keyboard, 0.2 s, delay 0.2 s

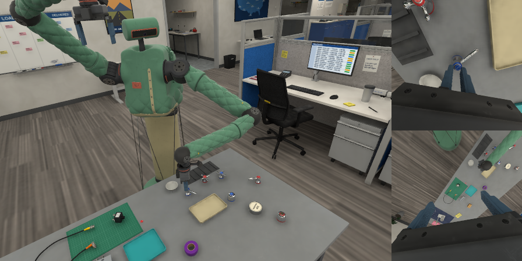R -384 97 921, 0 100 0, 100 0 -10, 110. L -102 849 897, 0 100 0, 7 0 -100, 17. Camera 902, -3 49 87, 100 6 0

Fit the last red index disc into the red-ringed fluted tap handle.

L> a1 r2 w1
